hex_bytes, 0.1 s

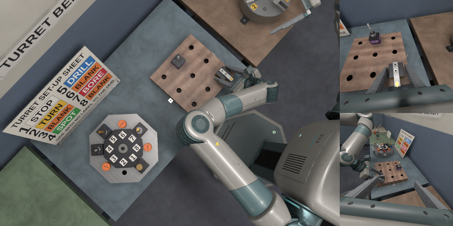R 357 935 422, -75 57 -34, -41 0 91, 128. L 243 1151 251, -48 77 43, 67 0 74, 61. Camera 1221, 1 100 6, 100 -1 0

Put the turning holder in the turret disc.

8008008008008008000008008008007FA8097F9D6C
